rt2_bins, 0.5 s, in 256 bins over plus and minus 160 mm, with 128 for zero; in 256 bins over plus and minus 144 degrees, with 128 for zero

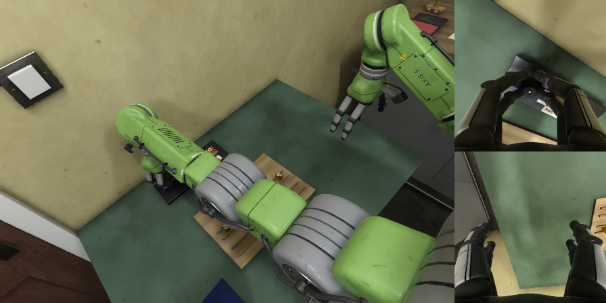R 421 -183 130, 0 0 -100, 0 100 0, 126, tips 18 -74 147, 18 74 147, -18 74 147, -18 -74 147. L 679 329 45, 6 5 -100, 58 -81 0, 8, tips 19 13 145, 18 -11 145, -18 -19 147, -18 18 147. Base. Camera 161 336 703, 56 -25 -79, -57 -81 -16

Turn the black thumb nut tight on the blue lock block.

0 128 128 128 128 128 128 0 128 128 128 128 128 128 128 128 128 128 128 128 129 126 128 128 128 121 221 128 129 128 128 127 128 128 130 128 128 126 128 128 128 128
